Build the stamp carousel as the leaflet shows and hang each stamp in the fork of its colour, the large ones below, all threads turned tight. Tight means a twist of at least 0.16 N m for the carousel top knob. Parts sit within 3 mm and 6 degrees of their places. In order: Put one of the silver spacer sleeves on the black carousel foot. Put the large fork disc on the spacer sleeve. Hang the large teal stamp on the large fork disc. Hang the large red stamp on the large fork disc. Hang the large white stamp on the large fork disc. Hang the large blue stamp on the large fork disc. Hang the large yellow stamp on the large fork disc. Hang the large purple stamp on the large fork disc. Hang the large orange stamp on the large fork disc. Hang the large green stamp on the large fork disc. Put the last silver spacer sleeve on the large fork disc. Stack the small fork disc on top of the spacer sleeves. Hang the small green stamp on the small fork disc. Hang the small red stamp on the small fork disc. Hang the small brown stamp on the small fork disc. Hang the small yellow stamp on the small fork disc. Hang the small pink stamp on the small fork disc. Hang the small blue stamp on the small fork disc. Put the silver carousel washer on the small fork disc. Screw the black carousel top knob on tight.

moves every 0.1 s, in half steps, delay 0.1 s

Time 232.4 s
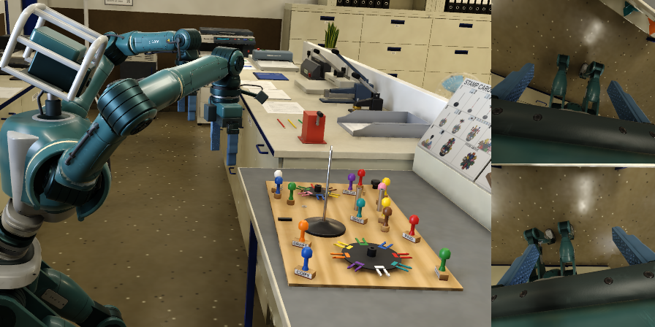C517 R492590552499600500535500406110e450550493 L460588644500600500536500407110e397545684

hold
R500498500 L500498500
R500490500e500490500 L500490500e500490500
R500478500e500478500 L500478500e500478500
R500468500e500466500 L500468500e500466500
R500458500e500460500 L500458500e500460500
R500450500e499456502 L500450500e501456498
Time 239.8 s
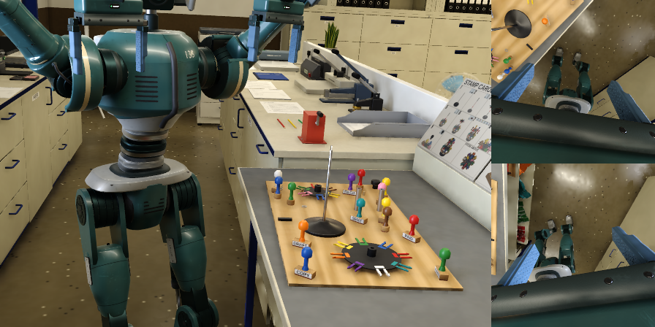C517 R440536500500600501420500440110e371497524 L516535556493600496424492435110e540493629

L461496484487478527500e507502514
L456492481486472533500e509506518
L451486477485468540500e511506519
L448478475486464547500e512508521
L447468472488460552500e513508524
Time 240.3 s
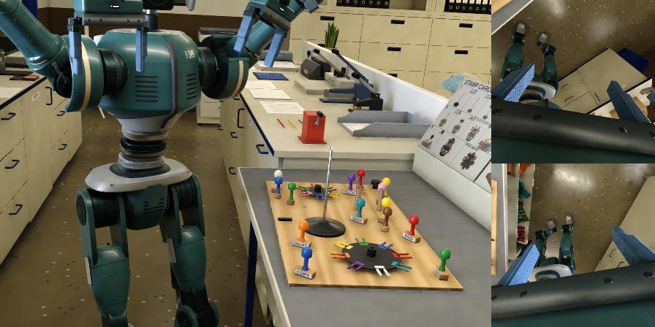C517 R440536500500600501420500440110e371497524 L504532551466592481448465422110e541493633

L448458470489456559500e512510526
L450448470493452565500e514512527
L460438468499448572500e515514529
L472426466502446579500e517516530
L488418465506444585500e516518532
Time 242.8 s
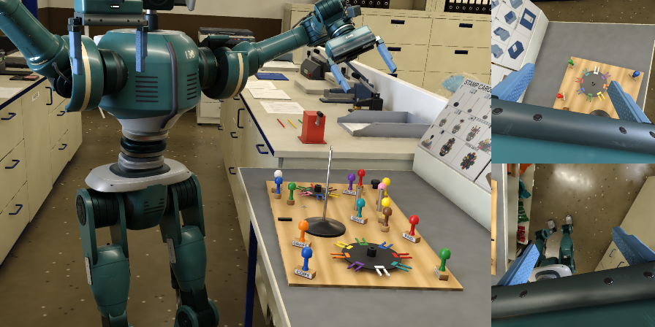C517 R440536500500600501420500440110e371497524 L576544572545570444411541481110e554522676

L468570591529460551500e499520515
L463556582528466544500e498516513
L462546575528470540500e499514511
L464536567526474534500e500514509
L465526559523478531500e500514509
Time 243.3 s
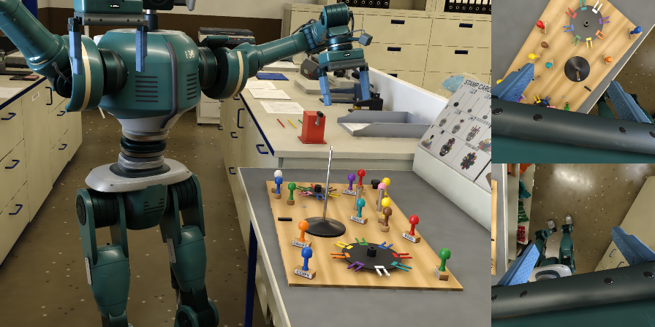C517 R440536500500600501420500440110e371497524 L567563597518596481413507452110e554528680

L470518550519484525500e499512506
L474512541517488519500e499510506
L480508533515490516500e499504502
L485506522510492511500
L492504512506496505500
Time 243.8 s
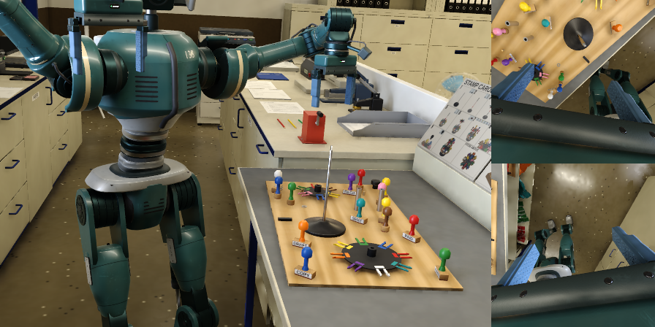C517 R440536500500600501420500440110e371497524 L560567609501600498419499441110e554532682

L497502505
L499500502
hold
hold
L512516508496502498460
L527536517492504494460
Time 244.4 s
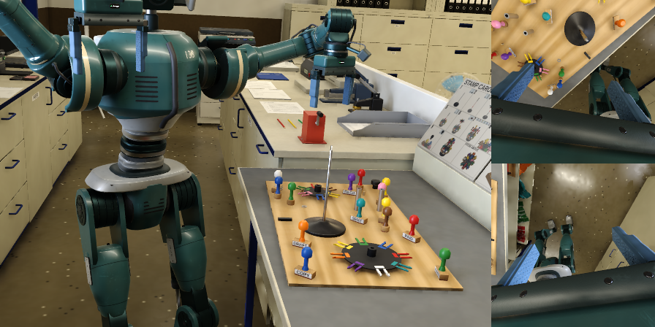C517 R440536500500600501420500440110e371497524 L560567610500600500420500440109e554532682

L542556529486508491460
L550568535484510488460e480622537
L555574538480510486460e461612545
L559576539478508485460e444590553
L559576539476510484462e436572551
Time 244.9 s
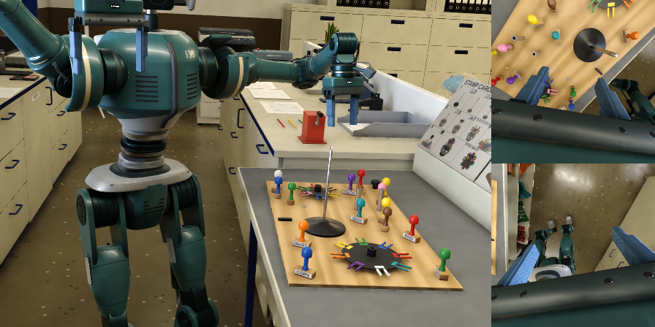C517 R440536500500600501420500440110e371497524 L572584618508598484416498446065e549557691

L557574538477510483500
L556572540476510484500
L557572538476510484500
L557574538476510484500e439560515
L557574538477510487500e450554507
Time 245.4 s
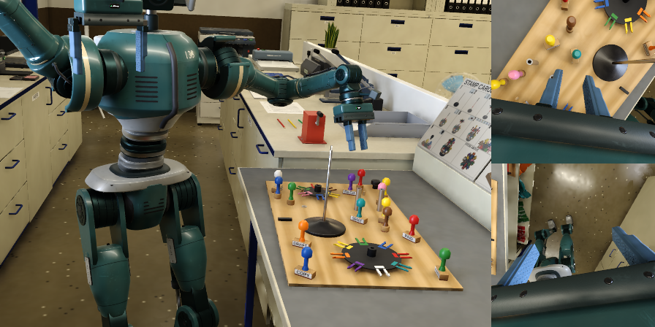C517 R440536500500600501420500440110e371497524 L587603629518591463411499455031e532575702

L557572538478508490500e462544500
L554570539481506489500e476534495
L553568538485506490500e486528491
L549564537487504494500e497522488
L539550530491502496500e504516487
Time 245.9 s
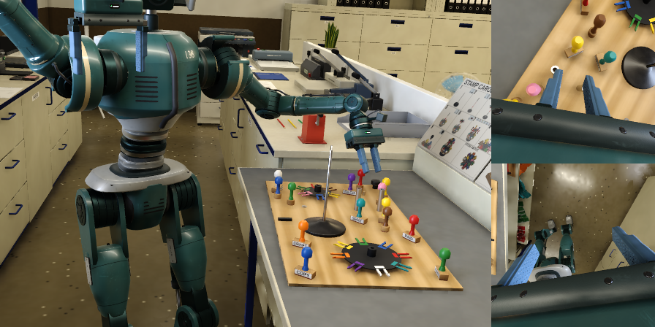C517 R440536500500600501420500440110e371497524 L602622639522581446408499462031e524586702

L527536522495502496500
L515518511
hold
hold
hold
L504512491
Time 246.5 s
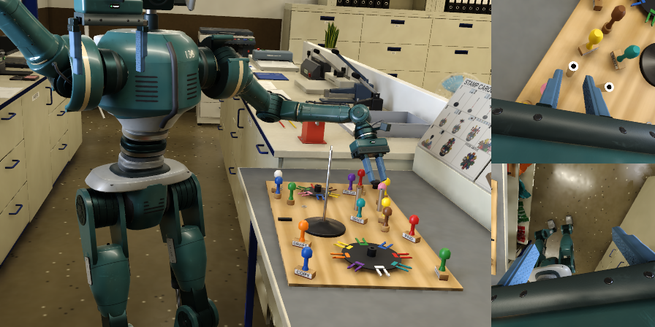C517 R440536500500600501420500440110e371497524 L607629643523579443407500463031e524589700

L509528480502498501500
L512536475
L511534477
L509526482
L506520487
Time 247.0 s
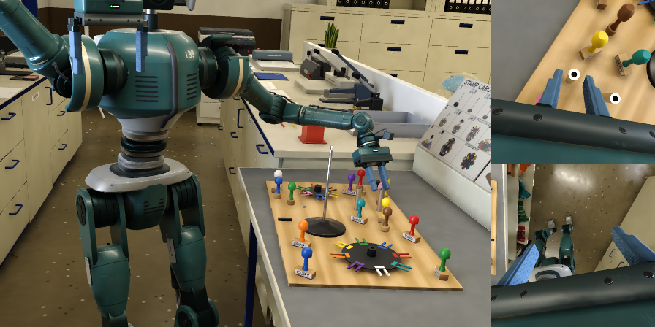C517 R440536500500600501420500440110e371497524 L609635638523579444407500462031e527589697

L503510493
hold
L500500500
L500500500500500500468
hold
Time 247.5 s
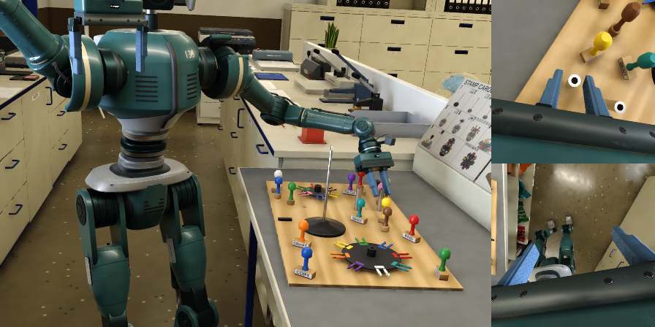C517 R440536500500600501420500440110e371497524 L610638636523579444408500462031e529590696

L500500500
hold
hold
hold
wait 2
L500482500
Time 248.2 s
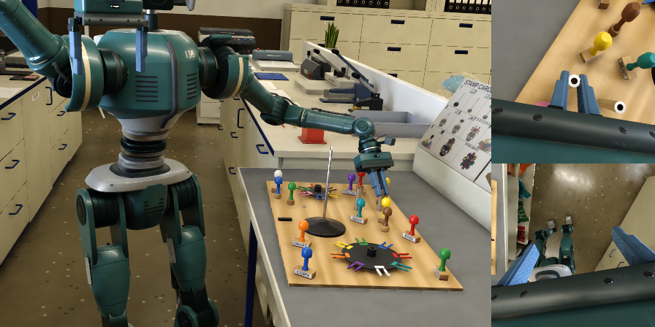C517 R440536500500600501420500440110e371497524 L610638636523579444408500462014e529590696

L498460499e502492505
L494440495500504500500e503488508
L485432490500510500500e505482509
L472422480499512502500e504480511
L461416470499512502500e501482512
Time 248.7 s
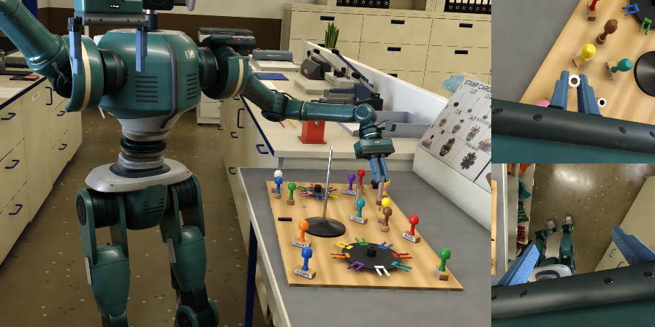C517 R440536500500600501420500440110e371497524 L607625635521579443406500466014e529587698

L451416463500514500500e499484511
L448416460500516500500e504484506
L447418459499516502500e510484503
L447422457499516502500e515482501
L448422455498518499500e520482496
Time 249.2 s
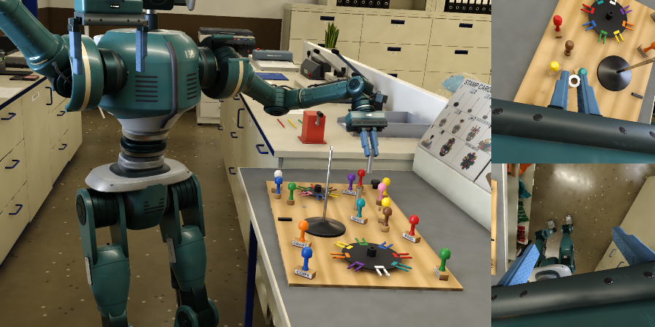C517 R440536500500600501420500440110e371497524 L596605626514580441403500477014e530583700

L447422453498518499500e526476492
L446426450500520500500e531470491
L445428449500522500500
L441434447499524502500e534450494
L436442443499524502500
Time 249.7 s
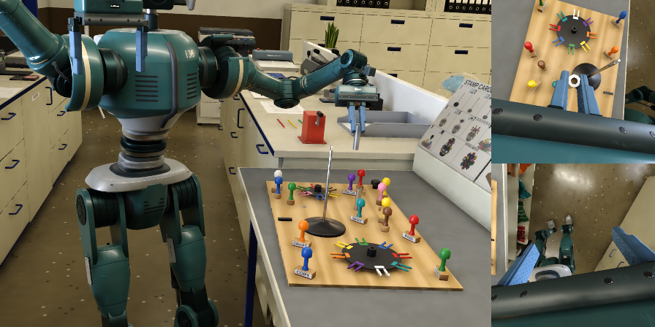C517 R440536500500600501420500440110e371496524 L581585614504580440400500494014e537575698

L434458439500522500500
L435472440498518499500
L445488454499512502500
L460498468499508502500
L481502484
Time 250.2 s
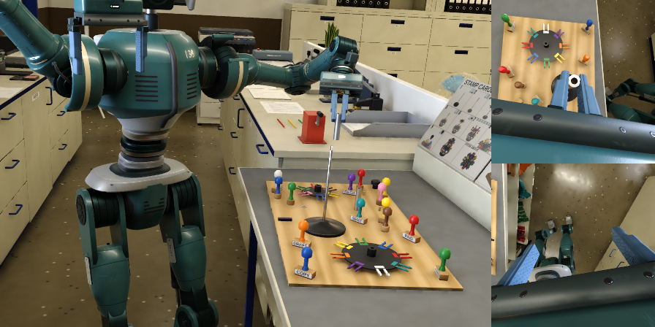C517 R440536500500600501420500440110e371496524 L564575599493580440401500511014e544564695

L494502495
hold
hold
L499510502
L499520502
L499524502e495512502
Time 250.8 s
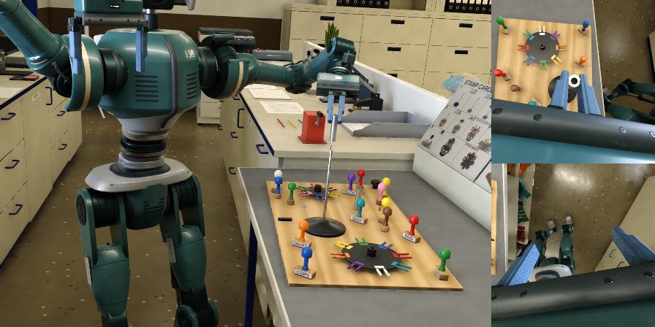C517 R440536500500600501420500440110e371496524 L561576597492579440401499513014e545563695

L500522500e496512500
L500522500e495510502
L500528500e492510503
L500540500e489506508
L500550500e486494515
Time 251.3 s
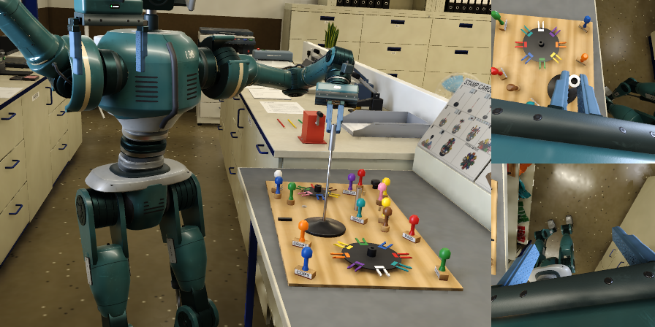C517 R440536500500600501420500440110e371497524 L561582597492579440401499513014e543566696

L500566500e485488517
L500576500e487488514
L502582501e492478512
L502582501e499470506
L502582501e507468499
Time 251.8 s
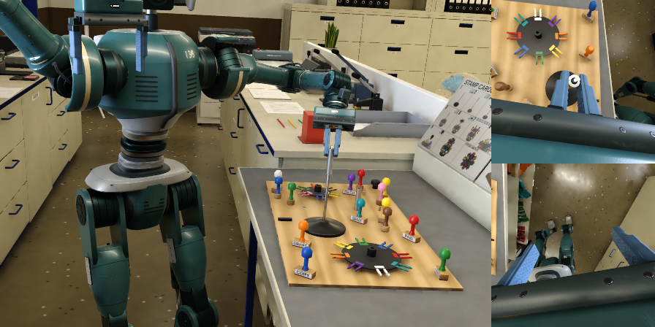C517 R440536500500600501420500440110e371497524 L561600598491579440401499513014e540563700

L502580501e512472493
L502580501e520470485
L502580501503500499500e525472481
L502574501e526480477
L502564501e527484475
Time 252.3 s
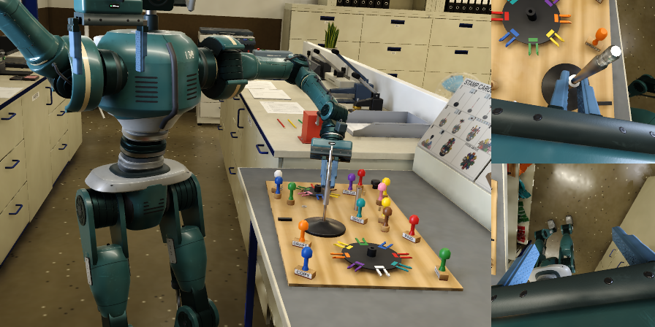C517 R440536500500600501420500440110e371497524 L561622597491579440401499514014e544555698

L502546501e520488481
L502528501500498500500e512494488
L502512501
hold
hold
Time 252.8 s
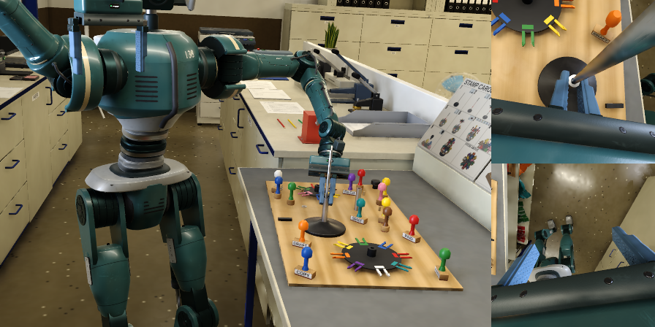C517 R440536500500600501420500440110e371497524 L561632597491579440401499513014e548552693

hold
L500500500500500500500
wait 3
L502500501500500500518
hold
L500500500
hold
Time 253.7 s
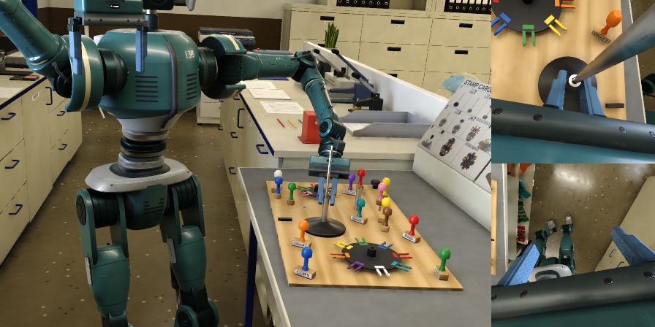C517 R440536500500600501420500440110e371497524 L561632597491579440401499513025e548552693

L500494504
L502480519
L505470527500502500500
L506470525500506500500
L516480519500510500506
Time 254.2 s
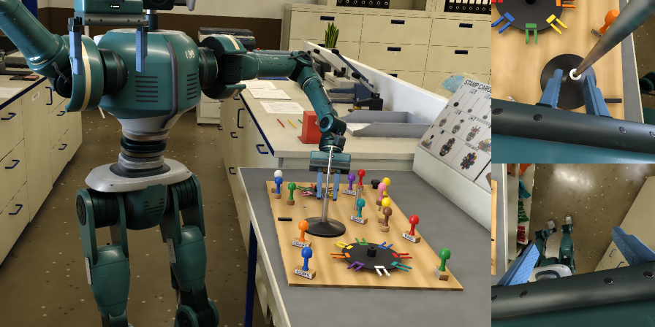C517 R440536500500600501420500440110e371497524 L562629601491579440401499514032e544552697

L536490513502518501500
L555498502503524499500
L568502479501524498500
L570508456500520500500
L567514430500516500500
